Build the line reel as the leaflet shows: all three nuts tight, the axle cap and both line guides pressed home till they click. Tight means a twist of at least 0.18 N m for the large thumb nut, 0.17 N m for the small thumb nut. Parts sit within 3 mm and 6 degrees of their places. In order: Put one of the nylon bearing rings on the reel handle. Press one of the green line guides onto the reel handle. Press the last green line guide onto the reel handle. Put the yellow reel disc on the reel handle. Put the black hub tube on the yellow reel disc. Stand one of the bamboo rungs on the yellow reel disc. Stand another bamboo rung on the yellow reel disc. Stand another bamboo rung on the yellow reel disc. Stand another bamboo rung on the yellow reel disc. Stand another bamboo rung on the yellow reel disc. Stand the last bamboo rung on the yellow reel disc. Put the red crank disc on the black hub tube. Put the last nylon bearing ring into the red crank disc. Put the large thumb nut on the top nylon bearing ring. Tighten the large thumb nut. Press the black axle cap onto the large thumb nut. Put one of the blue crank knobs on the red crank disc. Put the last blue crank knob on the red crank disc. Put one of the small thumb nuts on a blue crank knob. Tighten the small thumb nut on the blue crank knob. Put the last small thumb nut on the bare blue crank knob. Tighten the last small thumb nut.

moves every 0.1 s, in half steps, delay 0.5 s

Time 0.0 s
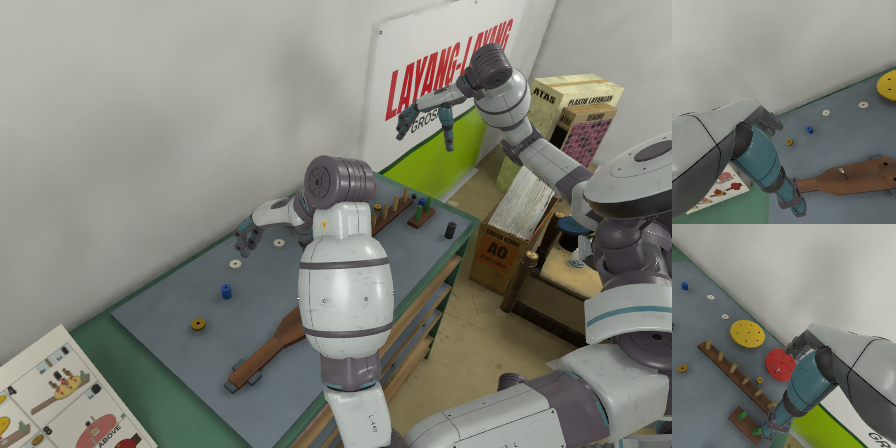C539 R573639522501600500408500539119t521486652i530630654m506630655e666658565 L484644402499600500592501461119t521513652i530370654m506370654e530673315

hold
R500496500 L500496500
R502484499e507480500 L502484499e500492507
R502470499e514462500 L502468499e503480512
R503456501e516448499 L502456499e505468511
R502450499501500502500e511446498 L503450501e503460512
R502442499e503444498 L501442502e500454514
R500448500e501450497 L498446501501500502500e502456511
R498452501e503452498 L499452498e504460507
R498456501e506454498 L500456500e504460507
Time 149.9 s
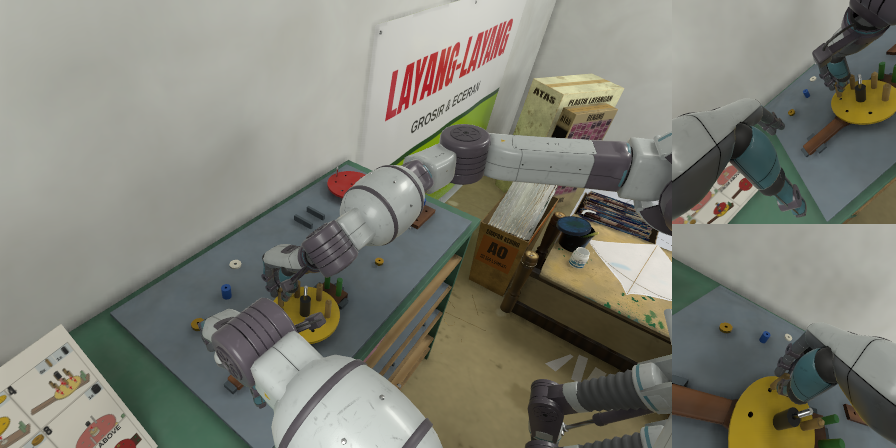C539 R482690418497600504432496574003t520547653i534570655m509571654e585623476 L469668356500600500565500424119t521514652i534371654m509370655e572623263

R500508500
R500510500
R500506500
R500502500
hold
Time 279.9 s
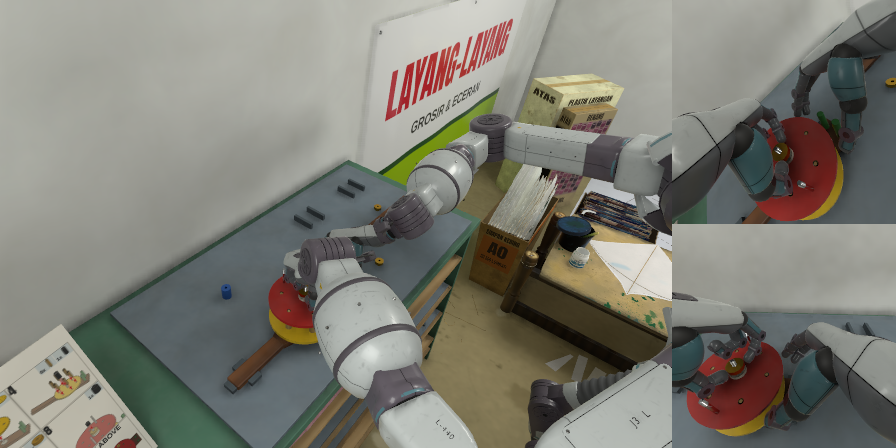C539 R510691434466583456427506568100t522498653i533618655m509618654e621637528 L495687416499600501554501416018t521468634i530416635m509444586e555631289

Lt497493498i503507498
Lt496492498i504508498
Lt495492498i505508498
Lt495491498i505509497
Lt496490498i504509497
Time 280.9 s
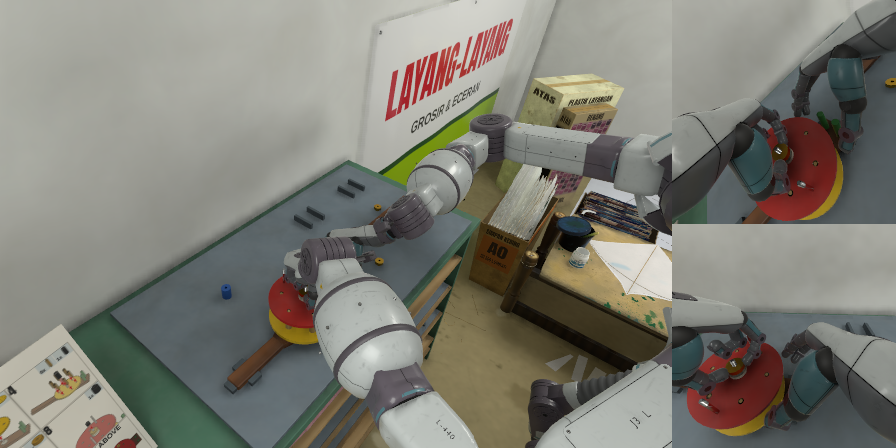C539 R510691434466583456427506568100t522498653i533618655m509618654e621637528 L495687416499600501554501416010t516464634i535423635m509444586e555631289

Lt502503500i499495500
Lt509504500i492494500
Lt514504500i488495500
Lt513503500i488496500
Lt508499499i493501499
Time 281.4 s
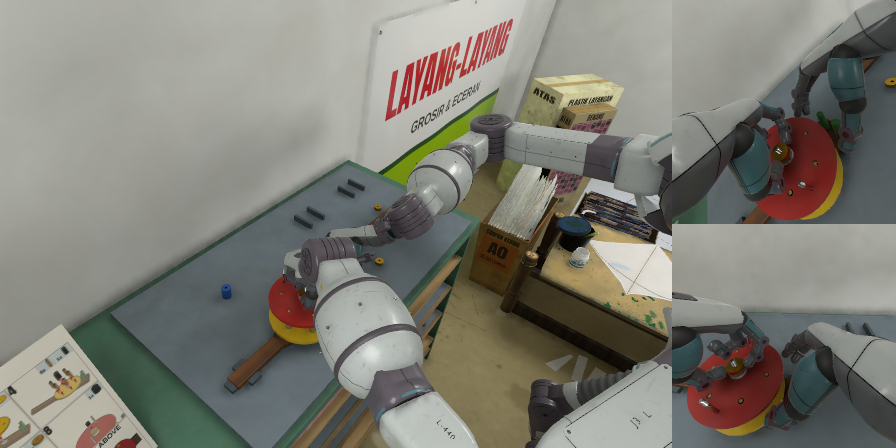C539 R510691434466583456427506568100t522498653i533618655m509618654e621637528 L495687416499600501554501416009t510463634i541423635m509444586e555631289

Lt503495499i497506499
Lt501492498i500510498
Lt499492498i501509498
hold
Lt497493498i502507498
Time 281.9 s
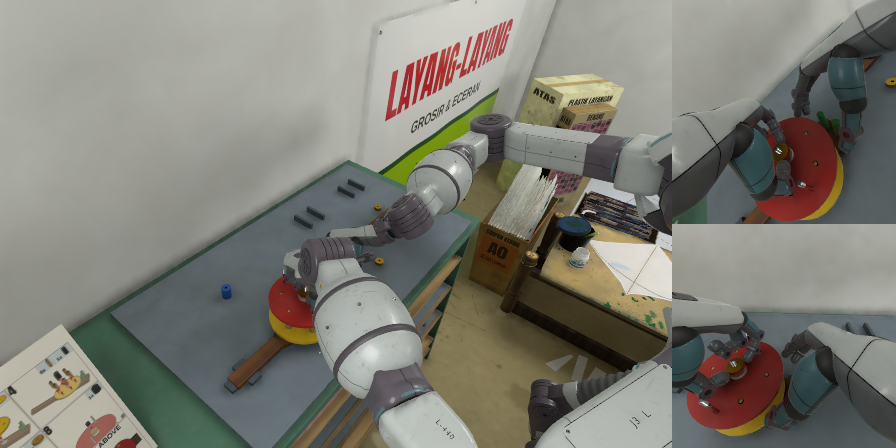C539 R510691434466583456427506568100t522498653i533618655m509618654e621637528 L495687416499600501554501416018t524468634i529416635m509444586e555631289

Lt497493498i504507498
Lt496492498i505508498
Lt496491497i505508497
Lt496490498i504509497
Lt496490498
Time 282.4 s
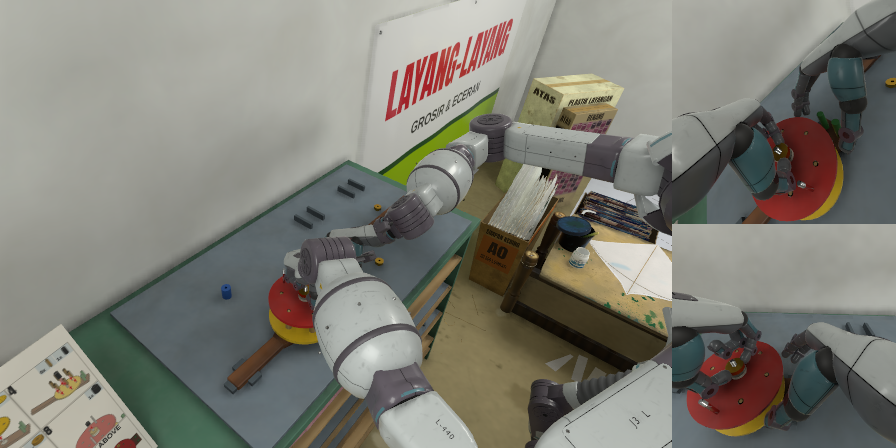C539 R510691434466583456427506568100t522498653i533618655m509618654e621637528 L495687416499600501554501416012t524465633i527421635m509444586e555631289

Lt497490498i501508498
Lt497498500i503501500
Lt497501500i504498500
Lt497503500i504496500
Lt500503500i501496500
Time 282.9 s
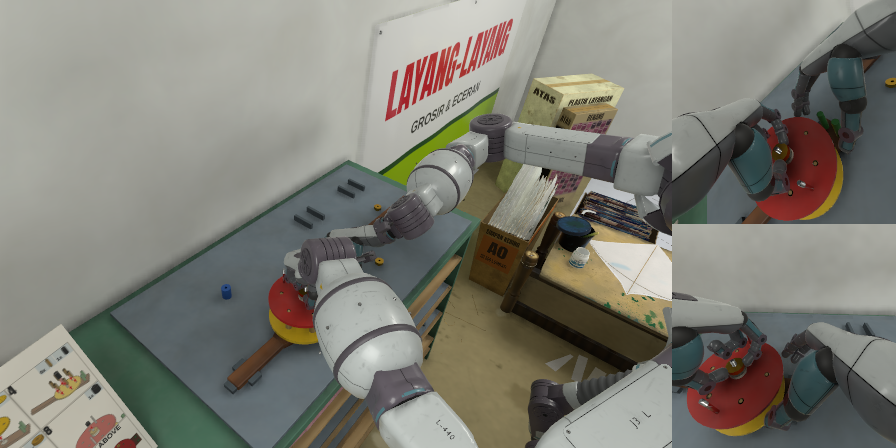C539 R510691434466583456427506568100t522498653i533618655m509618654e621637528 L495687416499600501554501416009t516463634i536423635m509444586e555631289

Lt506504500i495495500
Lt512504500i489495500
Lt514503500i487495500
Lt510501499i491499499
Lt505497499i495504499
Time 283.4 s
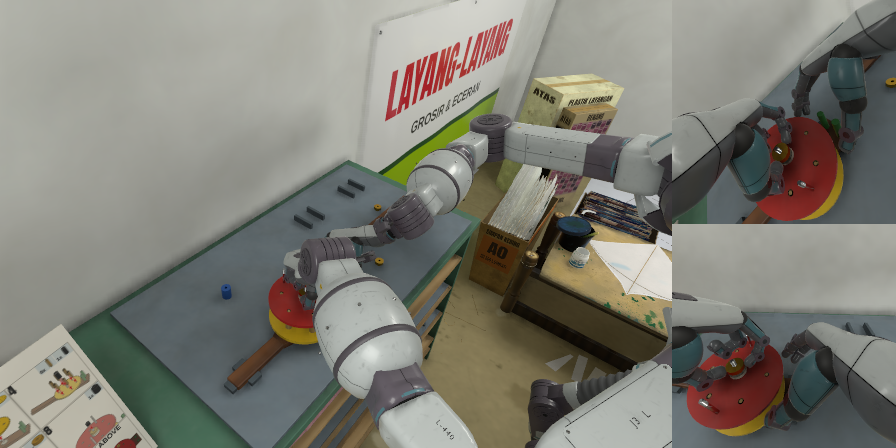C539 R510691434466583456427506568100t522498653i533618655m509618654e621637528 L495687416499600501554501416010t510464634i542422635m509444586e555631289

Lt502493498i499509498
Lt501491498i500510498
Lt498493498i501508498
Li502507498
Lt496493498i503507498
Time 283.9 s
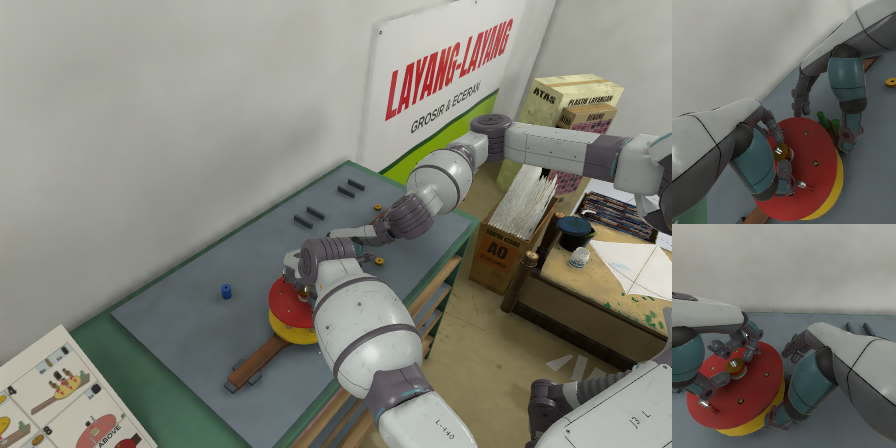C539 R510691434466583456427506568100t522498653i533618655m509618654e621637528 L495687416499600501554501416017t525468633i528416635m509444586e555631289

Lt496492498i505508497
Lt495491498i505508497
Lt495491498i504509497
Lt496490498i503509498
Lt498490498i502509498
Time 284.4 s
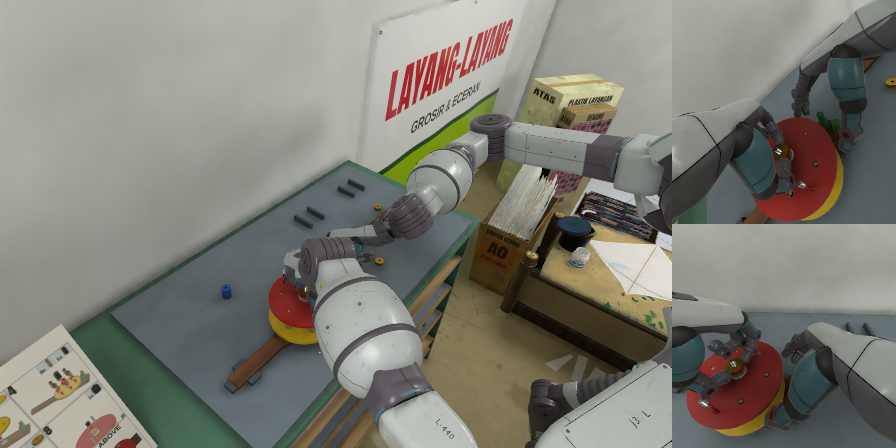C539 R510691434466583456427506568100t522498653i533618655m509618654e621637528 L495687416499600501554501416012t524465633i528421635m509444586e555631289

hold
Lt497500500i503499500
Lt496503500i504496500
Lt497503500i502495500
Lt503504500i497494500
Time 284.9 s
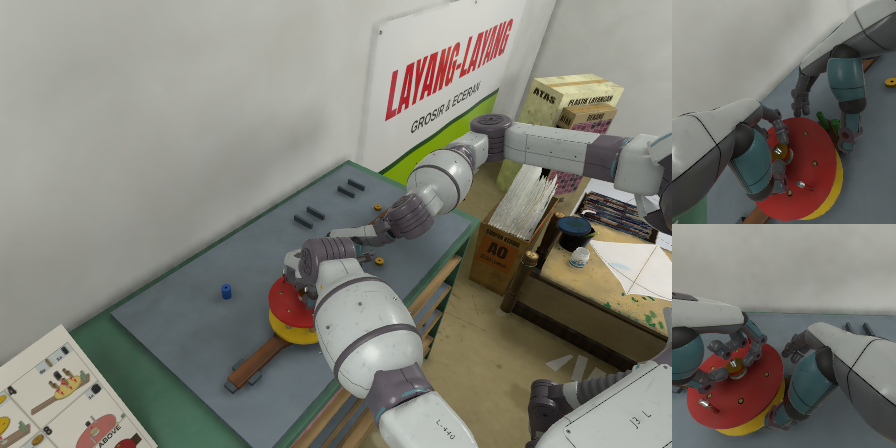C539 R510691434466583456427506568100t522498653i533618655m509618654e621637528 L495687416499600501554501416008t514463633i537424635m509444586e555631289

Lt510504500i491494500
Lt514504500i487495500
Lt512502500i489498500
Lt507498499i494503499
Lt503494498i498507498
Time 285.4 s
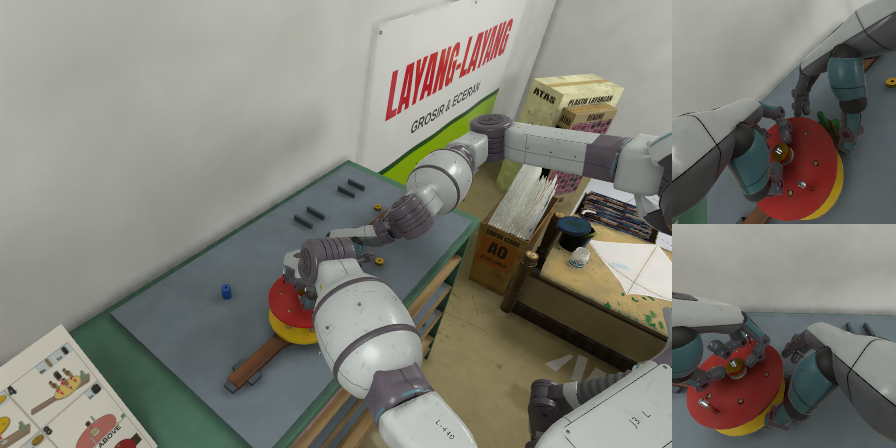C539 R510691434466583456427506568100t522498653i533618655m509618654e621637528 L495687416499600501554501416011t509464634i541421635m509444586e555631289

Lt501491498i500510498
Lt499492499i501509498
Lt498493499i502508498
Lt497493498i503507497
Lt496493497i504508497
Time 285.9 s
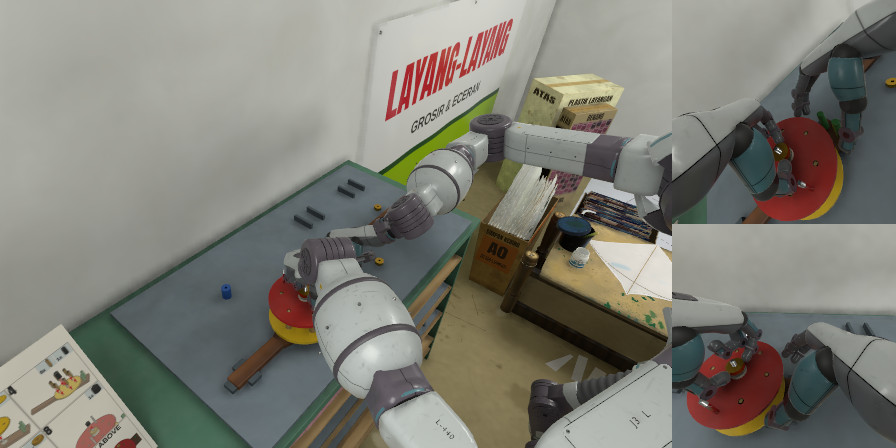C539 R510691434466583456427506568100t522498653i533618655m509618654e621637528 L495687416499600501554501416016t525467633i527418635m509444586e555631289

Lt496492497i505508497
Lt496491498i505509497
Lt496490498i504509497
Lt497490498i502509497
Li501508497
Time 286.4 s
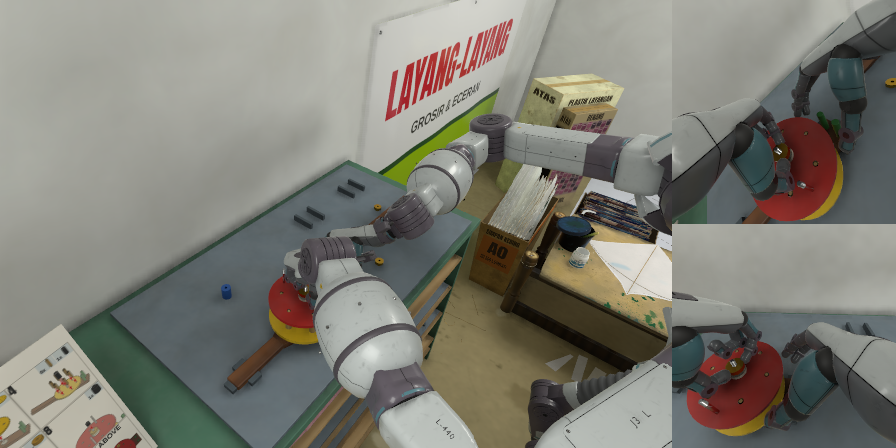C539 R510691434466583456427506568100t522498653i533618655m509618654e621637528 L495687416499600501554501416012t522465634i528420635m509444586e555631289

Lt497499500i503501500
Lt497502500i504497500
Lt496503500i503496500
Lt500503500i499495500
Lt507504500i493494500
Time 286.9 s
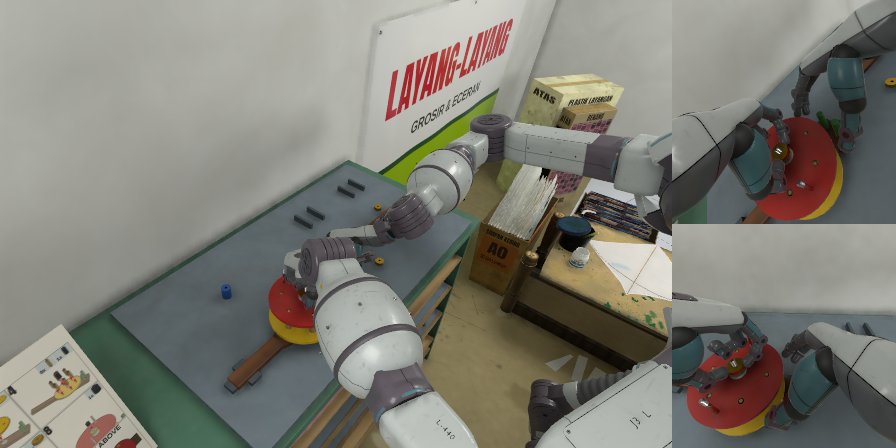C539 R510691434466583456427506568100t522498653i533618655m509618654e621637528 L495687416499600501554501416007t513462633i538424635m509444586e555631289

Lt513504500i488495500
Lt514504500i488496500
Lt509500500i492500500
Lt505496499i497505499
Lt501492498i499510498
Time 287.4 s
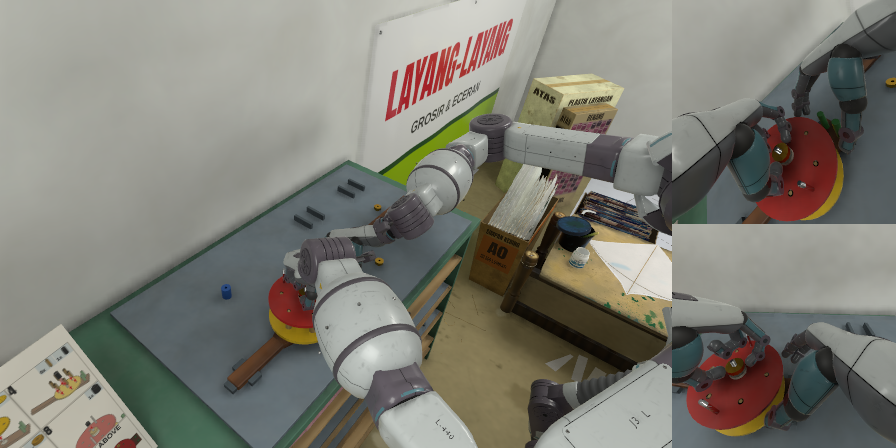C539 R510691434466583456427506568100t522498653i533618655m509618654e621637528 L495687416499600501554501416012t510465633i540420635m509444586e555631289

Lt499492498i501510498
hold
Lt498493498i503507497
Lt497492498i503507497
Lt496492498i504508497
